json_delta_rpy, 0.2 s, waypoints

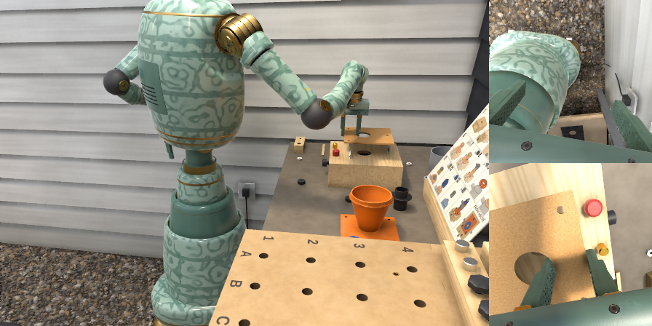R 446 -317 880, 1 2 -100, -70 71 1, 40. L 44 266 728, 6 -10 -99, 91 40 1, 110. Base. Camera -647 -1344 1395, 49 78 -39, 84 -54 -4

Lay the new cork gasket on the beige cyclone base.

{"right": {"position": {"x": -5.4, "y": -15.7, "z": -18.3}, "rotation": {"roll": -0.6, "pitch": 0.2, "yaw": -0.1}, "grip": 0.27}, "left": {"position": {"x": 0.2, "y": 0.3, "z": -0.2}, "rotation": {"roll": -0.4, "pitch": 0.2, "yaw": 0.0}}}
